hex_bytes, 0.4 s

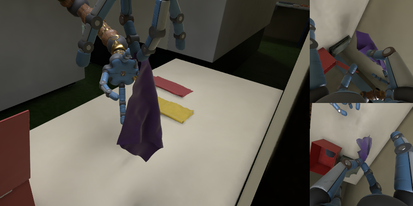R -18 150 459, 0 100 -1, 63 0 -78, 0, tips 0 -8 180, 116 0 177, 0 10 179, -115 0 177. L -52 359 653, 23 25 -94, 97 1 24, 49, tips 0 34 179, 146 0 157, 0 -34 179, -146 0 157. Base. Camera 598, 5 50 86, 100 -9 0

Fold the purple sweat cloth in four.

800800800800800800FFF800800800800800800800800800800800800800800800800800800BEE800800800800800800800800800800800800800800800
